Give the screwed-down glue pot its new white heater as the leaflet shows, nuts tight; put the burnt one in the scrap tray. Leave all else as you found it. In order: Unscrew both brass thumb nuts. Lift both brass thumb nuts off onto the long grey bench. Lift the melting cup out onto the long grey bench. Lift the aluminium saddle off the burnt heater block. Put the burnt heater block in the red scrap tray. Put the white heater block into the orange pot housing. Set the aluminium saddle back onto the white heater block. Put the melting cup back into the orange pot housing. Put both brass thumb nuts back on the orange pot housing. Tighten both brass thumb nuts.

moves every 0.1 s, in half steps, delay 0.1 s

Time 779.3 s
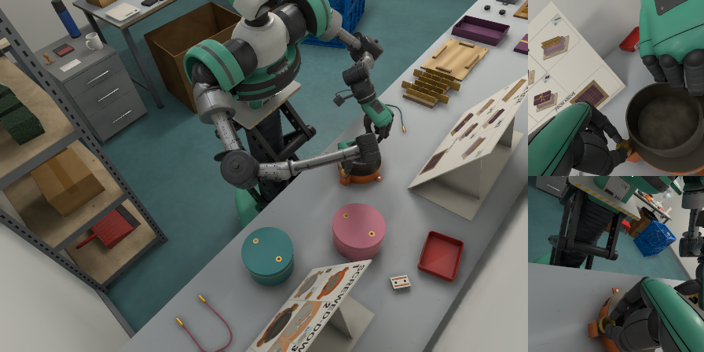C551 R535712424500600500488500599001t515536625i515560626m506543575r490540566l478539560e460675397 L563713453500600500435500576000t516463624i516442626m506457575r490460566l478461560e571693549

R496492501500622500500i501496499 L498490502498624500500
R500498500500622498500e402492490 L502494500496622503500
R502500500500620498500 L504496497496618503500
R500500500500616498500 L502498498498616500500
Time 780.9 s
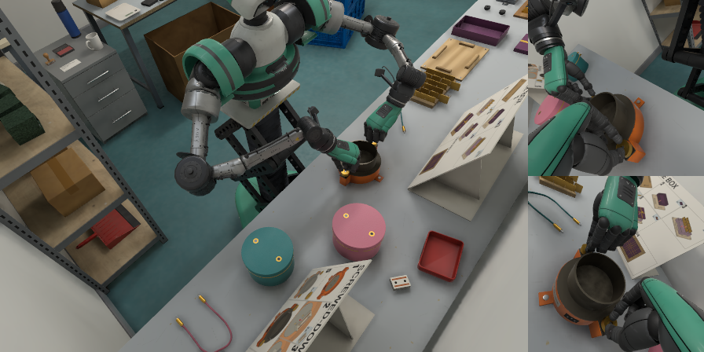C551 R535713425500600499598500522000t515536625i516555625m506543575r490540566l478539560e432668392 L563713453501600500569499572000t512462624i516442626m506457575r490460566l478461560e582675552

R499514496502394502500 L498516502498392502500t504503501
R499514496500390502500i499504502 L496516503499392504500t505504501i500502499
R500514498500388502500i499505502 L496516501499390504500t506505501
R500514498501386504500 L498514500501386504500
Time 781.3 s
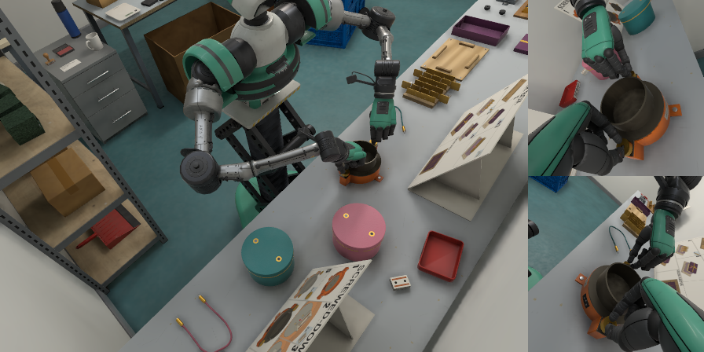C551 R535712424501600500563500577000t515536625i516555625m506543575r490540566l478539560e440668392 L564713453501600500510500600000t512461624i516441626m506457575r490460566l478461560e581674559

R500510500501382504500i499506501 L498510498500380502500t507506502
R500504500500380502500i499507501e608490524 L498504498498380502500i500504499
R500502500500414502500 L496502499498414500500t506506502
R500502500500460500500i499506501 L496502499498460500500
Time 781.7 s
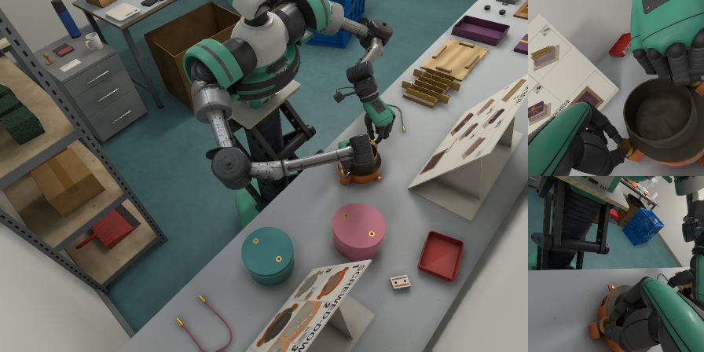C551 R535712424500600500486500599000t515535625i516557625m506543575r490540566l478539560e460669395 L564713453500600501433499574000t515463624i516442626m506457575r490460566l478461560e578683549

Ri500501500 Li500503499
Ri500498500 Lt499500500
R500498502498504502500i501497500 L496500501500504500500
R502492500498540500500t500501499i501497499 L498494500500540500500t496498500
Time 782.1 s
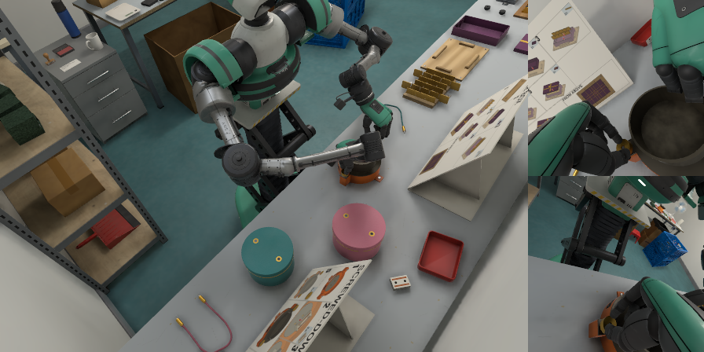C551 R535713424500600500469500595001t515535625i515561626m506543575r490540566l478539560e464668396 L564713453500600500421500562003t519467625i516442626m506457575r490460566l478461560e577685545

R502482500500588500500i500498499 L498484500500588500500t497497500
R498482498500614500500e397498473 L496482503498614500500i501504499
R496490501500620498500e392490478 L496486501496620501500i500501500e516442560
R498496500500616498500 L500492500496616501500i500498501e514452530
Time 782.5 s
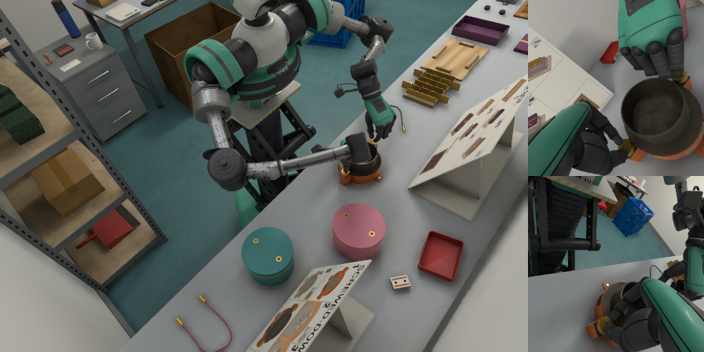C551 R535710424499600499520501598000t515537624i516558625m506543575r490540566l478539560e452668393 L563712453500600502462498593000t515464625i516445625m506457575r490460566l478461560e579679555

R500496498502612498500 L502494498496610501500
R500500498502608498500 L502498498496608503500t500500499
R500500500502606498500e452504503 L501496496496606503500
R499500504500606498500e474540515 L500496498498606502500
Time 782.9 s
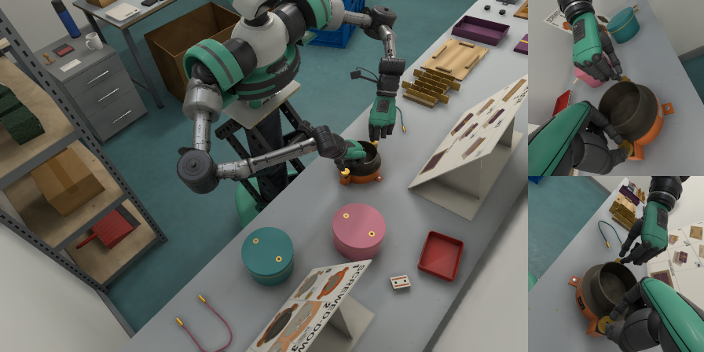C551 R535710424499600500585501553000t515536624i516558625m506543575r490540566l478539560e435665391 L563711453501600501541499591000t515464625i516443626m506457575r490460566l478461560e582672556

R500498502498612498500e503566524 L500498498500612500500
R502500500498620498500 L500500498500620500500
R502510498498626498500 L500512498500624500500e498492391
R502520498498610498500 L498520498500608502500e494488403
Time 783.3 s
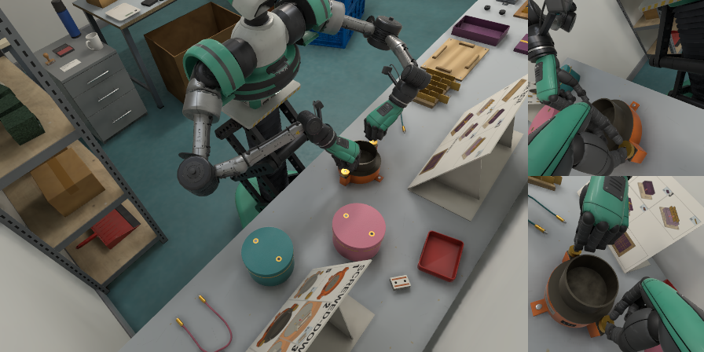C551 R535710424499600501597501476000t515536624i516558625m506543575r490540566l478539560e434676395 L563711453501600500594499533000t515464624i516443626m506457575r490460566l478461560e583674539

R502518500498526498500 L500520498500524500500
R500514500498436500500 L500516500502434500500
R496514501498392502500t500500501 L501516504502390500500t498500501
R496514501500386502500i500502501 L501516504502384502500t500500501
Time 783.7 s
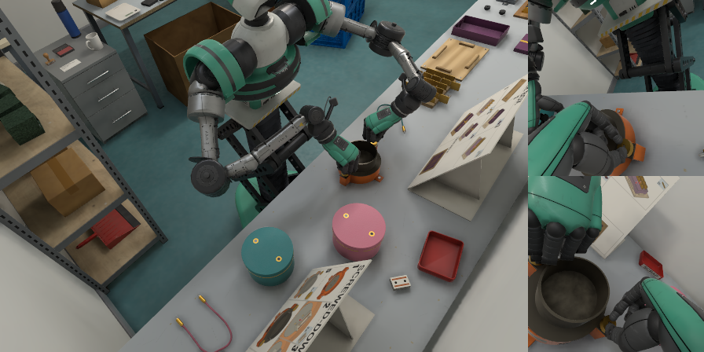C551 R535713424500600500589500455000t515536624i516556625m506543575r490540566l478539560e438679396 L563713452501600499599499512000t515464624i516442626m506457575r490460566l478461560e582673533

R498514498500388502500 L500514502501386504500
R500514498500390502500 L502512502500388502500t503499500i499499500
R500514498500390502500i499503502 L503514504500388502500e485506572
R500514498502388502500 L501514504500388502500t503499500i499499500e473536550
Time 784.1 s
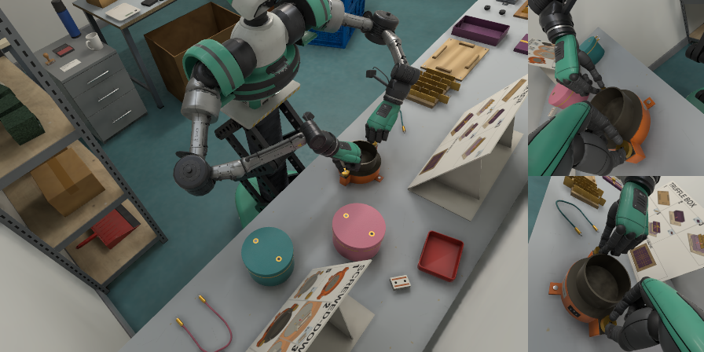C551 R535712424500600499591500542000t515536625i516555625m506543575r490540566l478539560e434672393 L563714453501600500552499586000t513464625i516443625m506457575r490460566l478461560e582674556

R500514498501386504500 L501514504500386502500t503499500e470548526
R500516498501382504500i499506502 L502514502500382502500t504500500e475548499
R500514500500380502500 L502512502500378502500
R500510500500376502500i499507501e607486518 L502508502502376502500
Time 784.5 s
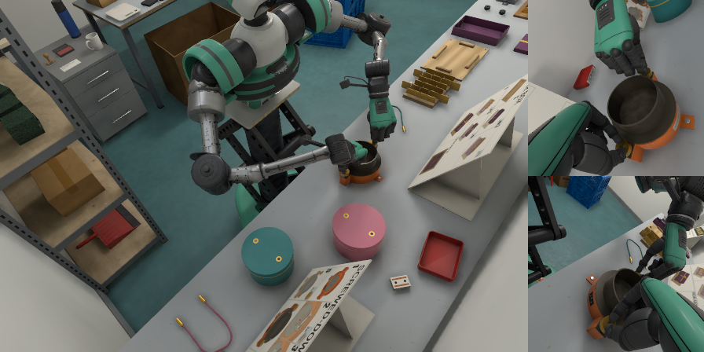C551 R535712424501600500531500595000t515536625i516554625m506543574r490540566l478539560e452673394 L563714453501600499473501596000t515463624i516442626m506457575r490460566l478461560e577683556

R500502500500404502500t500500499i499508501e585478516 L502500502500404502500
R500490500500492502500i499509501 L502488502500492500500i500501500
R498482500498576502500i499508502 L498482502502576500500t501500500
R496484501498614500500i500501500 L496482501500612500500
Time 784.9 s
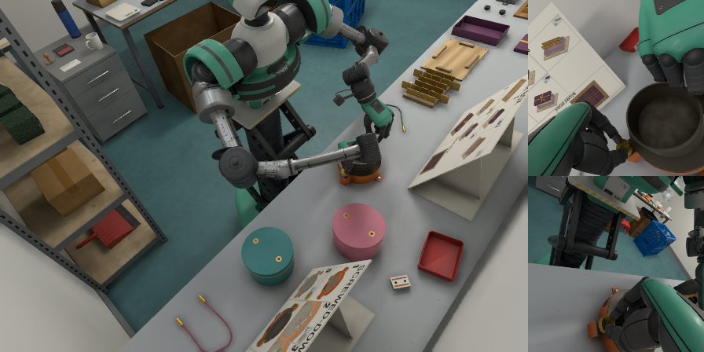C551 R536711424500600500497500600001t515536624i516561626m506543575r490540566l478539560e455671395 L564713453500600501442499582000t517464625i516442626m506457575r490460566l478461560e576684553

R496492501500620498500i500496499 L496488499498618500500t499500500
R498498498500618498500 L500494498496616501500t498500500e517460517
R500498498500614498500 L502496498496614501500
R500500500502610498500e440504503 L504496497496610503500
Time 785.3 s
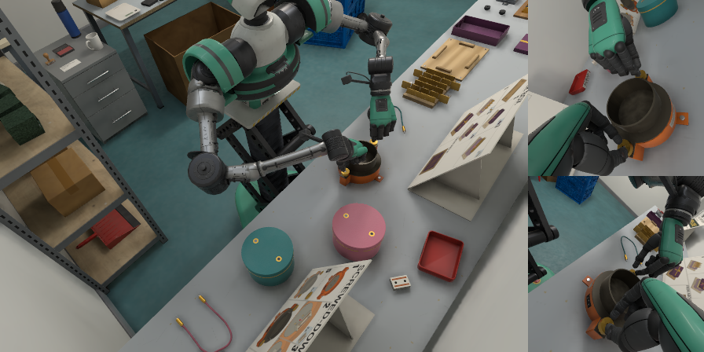C551 R535710424499600499573501569000t515536624i516558626m506543575r490540566l478539560e436670392 L563711453501600501522498598000t516464624i516443626m506457575r490460566l478461560e580677557

R500498502502608498500i500499500e465542519 L502496498498608502500
R500500502500612498500e491570530 L500498498498612500500
R500500500498620498500 L498498498498620500500
R502506498498624500500 L498506498500624500500e502488392
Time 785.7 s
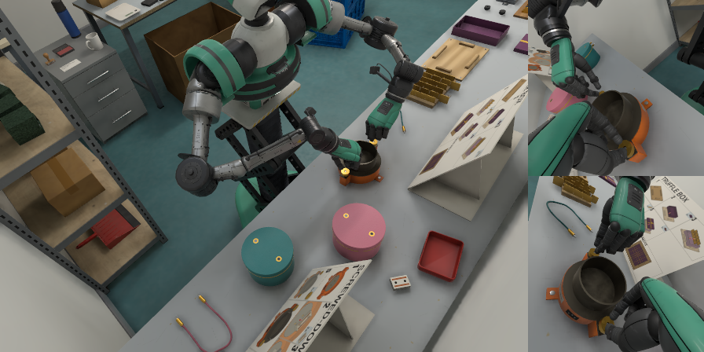C551 R535710424499600501600501496000t515536624i516557626m506543575r490540566l478539560e433680397 L563711453501600500586499552000t515464624i516443626m506457575r490460566l478461560e581677541

R502516498498624500500 L500518498500624500500
R502520500498564498500 L502522500502562500500
R500518502498468500500 L500518500502466502500
R498514500496402503500 L500514502502400500500
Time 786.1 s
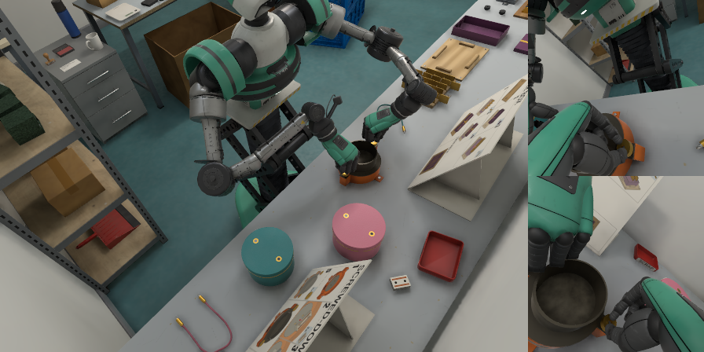C551 R535712424501600501578500438000t515536624i516556625m506543575r490540566l478539560e442687401 L563713453500600499600500491000t515464624i516442626m506457575r490460566l478461560e580676528

R496514501498382502500i500503501 L500512502502380500500
R498514498500382502500 L502512502502382502500
R500514498502386502500e494452477 L502512502500386502500
R500514498500390502500e521460480 L503512504500388502500t504498500
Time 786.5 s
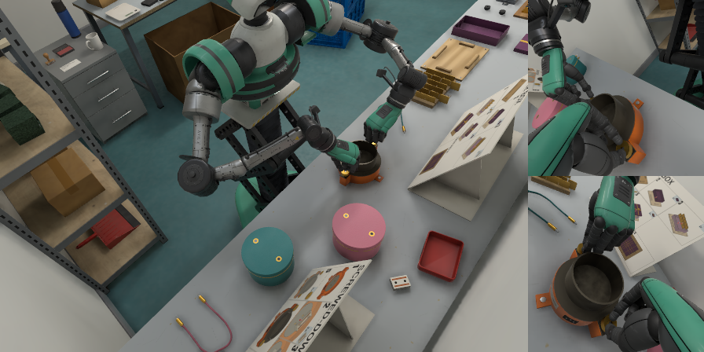C551 R535712424500600500600500508000t515536624i516556625m506543575r490540566l478539560e431678396 L563713453501600500578500562000t513465624i516443625m506457575r490460566l478461560e581678547

R500514498500390502500i499505501 L503512504500388502500i500499501e483510560
R500514500500386502500 L501514504502386502500
R500514500500382502500 L500514502502382502500
R500514498500380502500i499504501 L502514502502380502500t503500500
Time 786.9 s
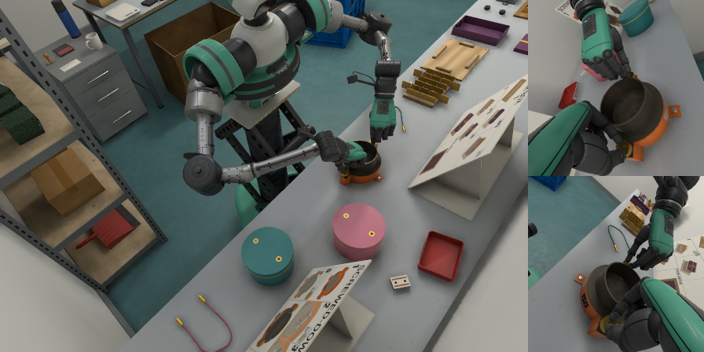C551 R535712424501600499564500577000t515536624i516555624m506543575r490540566l478539560e440674394 L563713453500600500510500599000t514463624i516442626m506457575r490460566l478461560e578679559

R500508500501378504500t500506499i500498500m500500498r500500499l501501499 L502510502500378502500
R500502500501386504500t501509497i501495498m500500497r500500497l501500497 L503504504500386502500i500500499
R500492500500462502500t501510497i501494498m500500497l501500497e534488506 L502492502502462500500
R500482500498556500500t501511496i501493497m500500497r500500497l501500497e451500487 L500484502502556498500t500500499
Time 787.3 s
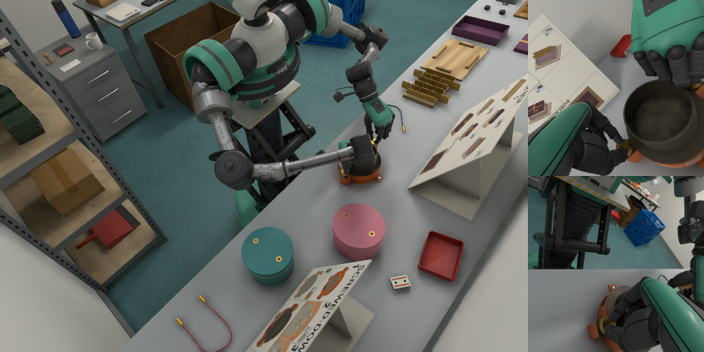C551 R535712424500600501481499598000t516536624i517552623m506543572r490540564l479539558e461673397 L563713453499600499430500571000t517463624i516442626m506457575r490460566l478461560e574688549

R496480503498608500500t499498501i499507503m500500502r500500502l500500502e405510481 L496480503500608498500
R494488501500618500500r500500502e395508485 L494486503498618500500t498500500
R498496498500618498500 L498492498498616500500
R502500498500616498500r500500502 L501496496496614501500
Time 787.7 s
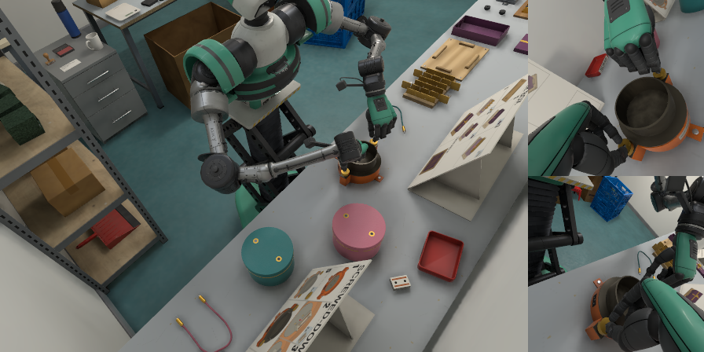C551 R535710424499600499542501591000t515537624i516556625m506543573r490540565l479539558e447674394 L563711454501600502485498599000t517463624i516442625m506457575r490460566l478461560e578680558

R502500500502612498500r500500501l500500501 L503498495496614503500t499500500
R500498500500612498500e454504505 L502498498498612502500
R498498500500612498500 L500498500498612502500
R500500502500614498500 L498498500498614500500
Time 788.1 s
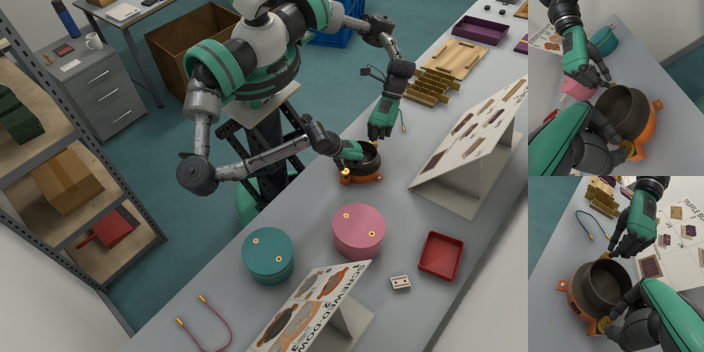C551 R535710424499600500598501521000t515536624i516557626m506543574r490540566l479539560e432674395 L563711453501600501569499572000t515464624i516442625m506457575r490460566l478461560e581678547

R500504500498614498500 L498502498500616500500e506486401
R502514500498618500500 L500514498500618500500
R502520500498594500500 L502520498500592500500
R502520500498508500500 L500520498502506500500
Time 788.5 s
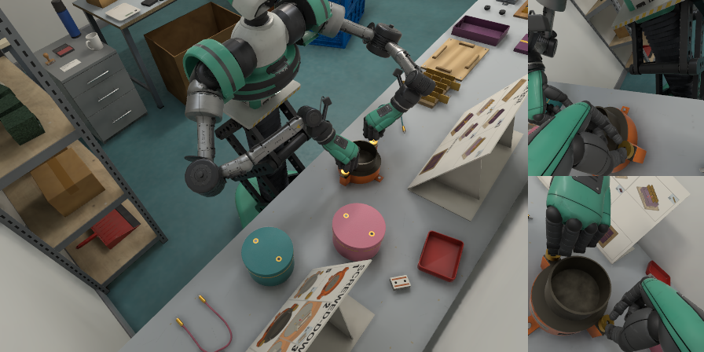C551 R535711424500600501587501451000t515536625i516557626m506543574r490540566l479539560e438681397 L563712453500600499600500507000t515464624i516442625m506457575r490460566l478461560e581676532

R498514500496422501500 L500514500502422500500e505510568
R496514501498384502500 L500512502502384500500
R496514501500382502500i499502501e455442476 L500512502502380502500
R500514498500388502500e483436475 L502512502500386502500
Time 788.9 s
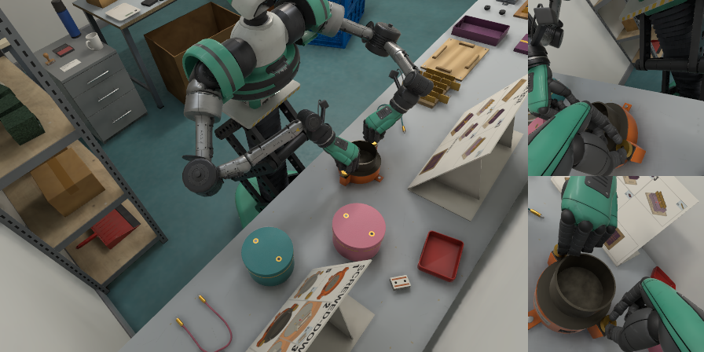C551 R535712424500600500599500490000t515536625i516556625m506543574r490540566l479539560e432674395 L563713453501600500589499546000t513465624i516443625m506457575r490460566l478461560e581677545

R499514496500392502500i499503501e509454482 L502512502500392502500i499500501
R499514496500394502500 L503512504500392502500t502499500
R499514496500392502500i499505501 L502514502502390502500
R500514498500390502500 L502514502502390502500t503499500
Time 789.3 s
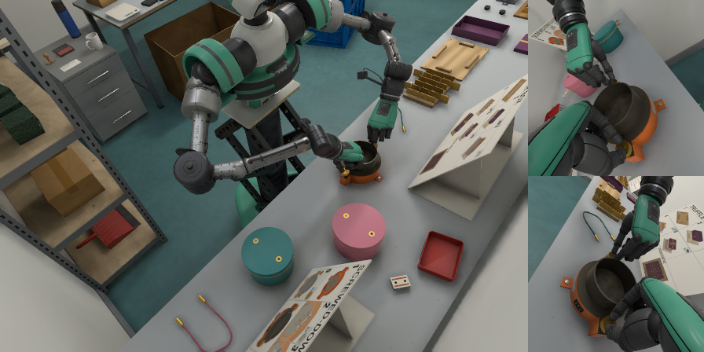C551 R535712424501600499584500554000t515536625i516555625m506543574r490540566l479539560e434668392 L563713453500600500540500592000t514464624i516442626m506457575r490460566l478461560e580676556

R500514498501388504500i499505501 L502514502502388502500
R500514500501384504500i499506501 L503514504500384502500
R500508500500378502500e610494520 L503508504500378502500i500501500
R500504500500390502500i499507502e598486522 L503504504502390502500
